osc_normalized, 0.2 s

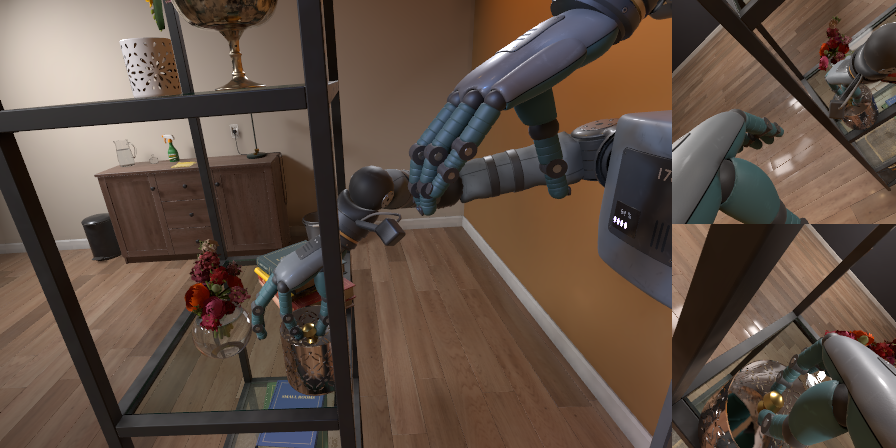R 575 20 80, 8 3 -100, 94 34 9, 41, tips 21 26 125, 21 56 125, 4 106 125, -13 107 122, -28 104 102. L 372 145 309, 0 0 -100, -100 0 0, 96, tips 15 12 123, 21 -106 124, 4 -106 125, -13 -107 122, -28 -104 102. Camera 492 463 410, 5 -93 -36, -100 -3 -8

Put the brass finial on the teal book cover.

[0.002, 0.003, 0.169, 0.000, 0.000, 0.000, 0.45, 0.000, 0.000, 0.000, 0.000, 0.000, 0.000, 0.000, 0.000, 0.000, 0.000, 0.000, 0.000, 0.000, 0.000, 0.000, 0.000, 0.000, 0.000, 0.000, 0.000, 0.000, -1.00, 0.000, 0.000, 0.000, 0.000, 0.000, 0.000, 0.000, 0.000, 0.000, 0.000, 0.000, 0.000, 0.000, 0.000, 0.000]
